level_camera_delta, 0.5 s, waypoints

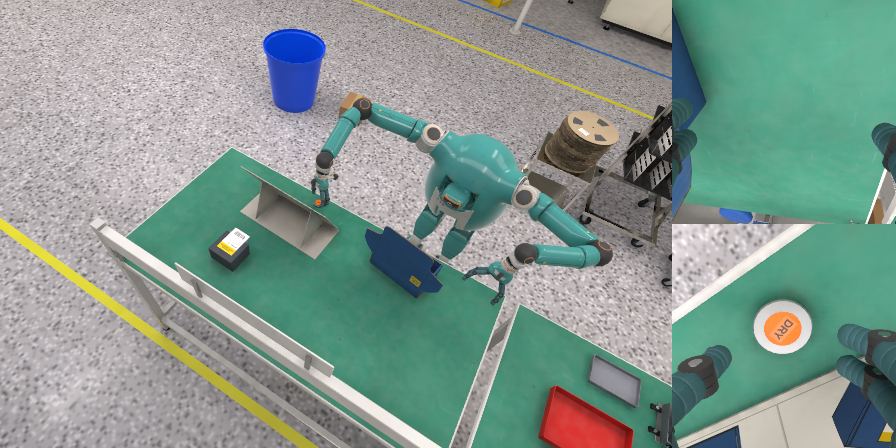R 62 1415 1160, -5 100 -5, 49 -2 -87, 70, tips 0 -44 145, 12 43 147, -12 43 146. L 692 1312 676, -35 93 -14, 71 16 -68, 119, tips 0 69 145, 12 -67 147, -12 -68 147. Base. Camera 1464, 8 81 58, 99 -10 0

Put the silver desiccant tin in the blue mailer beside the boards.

R504533500500500500501t500500500i500500500m500500500 L500500500500500500501t500501500i500500500m500501500
